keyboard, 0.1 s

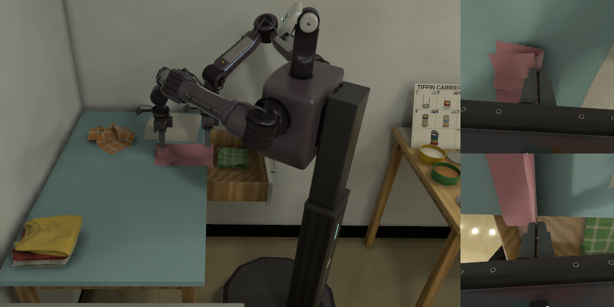R -53 953 1444, 1 96 -28, -3 28 96, 2. L -238 952 1435, 1 100 -8, -3 8 100, 2. Base. Camera 1868, 2 57 82, 100 -4 0

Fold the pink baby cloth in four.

R> a1 f6 w7 k1 x2 L> a1 f7 w6 k1 x2
